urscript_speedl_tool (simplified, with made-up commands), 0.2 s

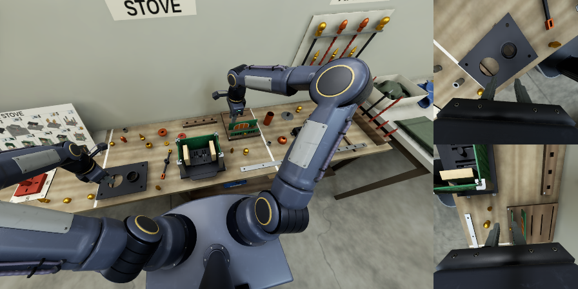R 78 540 493, -2 100 0, -20 0 98, 26. L -474 615 211, 1 100 0, 83 -1 -55, 38. Base. Camera 756, 0 85 53, 100 0 0

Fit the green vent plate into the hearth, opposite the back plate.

right: speedl(in_tool([-0.228, 0.059, 0.076, 0.02, -0.02, -0.01]), a=5)
right: rq_move(195)
left: speedl(in_tool([0.000, 0.000, 0.000, 0.00, 0.00, 0.00]), a=5)
left: rq_move(167)
set_base([0.000, 0.000, 0.00])
